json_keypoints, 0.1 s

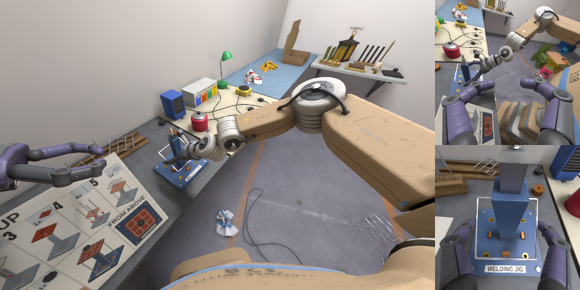R 524 52 102, 60 51 -61, 65 -76 0, 108, tips 0 -64 146, 0 60 147. L 310 142 352, 29 -86 -42, -85 -43 31, 40, tips 0 29 130, 0 -28 130. Base. Camera 101 -16 557, 68 -16 -72, -23 -97 0
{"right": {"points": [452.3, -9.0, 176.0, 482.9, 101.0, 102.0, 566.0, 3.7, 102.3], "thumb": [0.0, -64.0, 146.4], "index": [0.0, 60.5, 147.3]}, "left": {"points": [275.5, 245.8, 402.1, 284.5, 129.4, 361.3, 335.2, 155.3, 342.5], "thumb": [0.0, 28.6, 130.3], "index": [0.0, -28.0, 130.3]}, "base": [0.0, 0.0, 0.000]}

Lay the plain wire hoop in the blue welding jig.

{"right": {"points": [452.0, -9.9, 146.2, 487.3, 94.7, 72.6, 560.9, 8.6, 72.8], "thumb": [0.0, -58.5, 147.5], "index": [0.0, 51.9, 148.5]}, "left": {"points": [275.5, 245.8, 402.1, 284.4, 129.4, 361.3, 335.1, 155.3, 342.5], "thumb": [0.0, 28.1, 130.3], "index": [0.0, -28.4, 130.4]}}
